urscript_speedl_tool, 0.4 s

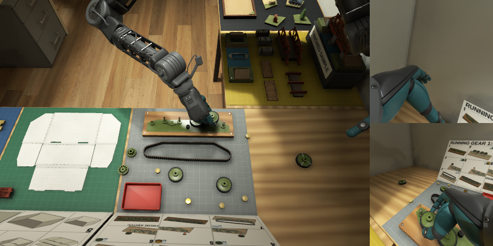R 73 691 441, 48 87 12, 23 0 -97, 28, tips 16 16 124, 15 74 125, 6 44 63, -10 43 56. L 334 377 167, -52 63 -58, -65 15 75, 96, tips 15 12 123, 21 -106 124, 4 -106 125, -13 -107 122. Base. Camera 748, -2 86 52, 100 2 0

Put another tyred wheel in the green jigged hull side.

speedl(in_tool([-0.011, 0.001, 0.018, 0.00, 0.00, 0.00]), a=5) # right
rq_move(221) # right
set_thumb([0.000, 0.000, 0.000]) # right
set_index([0.000, 0.000, 0.000]) # right
set_middle([0.000, 0.000, 0.000]) # right
set_ring([0.000, 0.000, 0.000]) # right
speedl(in_tool([0.000, 0.000, 0.000, 0.00, 0.00, 0.00]), a=5) # left
rq_move(0) # left
set_thumb([0.000, 0.000, 0.000]) # left
set_index([0.000, 0.000, 0.000]) # left
set_middle([0.000, 0.000, 0.000]) # left
set_ring([0.000, 0.000, 0.000]) # left
set_base([0.000, 0.000, 0.000])
